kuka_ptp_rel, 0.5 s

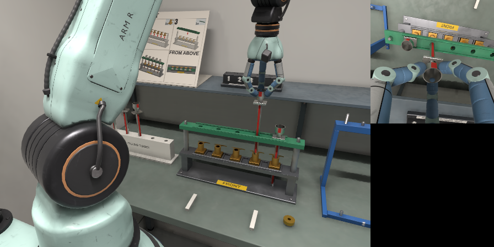R joints 23 21 89 2 65 -93, 479 -197 330, 1 -1 -100, 35 94 0, 21, tips 0 -19 145, 17 9 146, -15 9 145. Torso joints 315. Base. Camera -235 -282 558, 82 37 -42, 40 -92 -3

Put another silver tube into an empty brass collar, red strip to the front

PTP_REL {A1 -0.24, A2 4.50, A3 5.65, A4 0.19, A5 -10.15, A6 -0.17}
GRIP(6.5)
